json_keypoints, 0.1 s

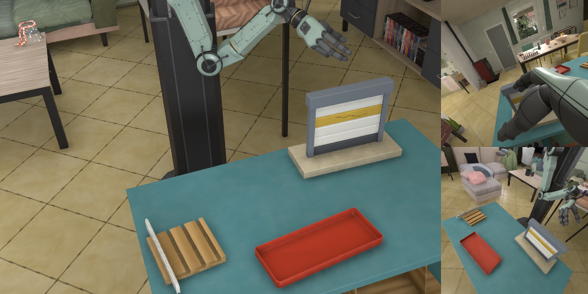R 269 555 1121, 15 83 -53, 99 -15 6, 107, tips 20 -8 149, 30 117 150, 8 120 150, -13 48 80. Camera 1800 155 1900, -80 -2 -61, 3 100 -7
{"arm": {"points": [250.9, 455.3, 1184.8, 206.5, 564.4, 1117.3, 332.0, 545.9, 1124.5], "thumb": [19.7, -7.6, 148.6], "index": [30.3, 116.9, 150.3], "middle": [7.9, 120.4, 149.9], "ring": [-13.2, 48.2, 80.3]}}

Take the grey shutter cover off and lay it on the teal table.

{"arm": {"points": [277.4, 460.6, 1199.9, 238.4, 560.1, 1122.7, 346.5, 548.3, 1129.9], "thumb": [19.7, 2.5, 148.6], "index": [30.3, 106.4, 150.2], "middle": [7.9, 109.4, 149.8], "ring": [-13.0, 48.1, 80.7]}}
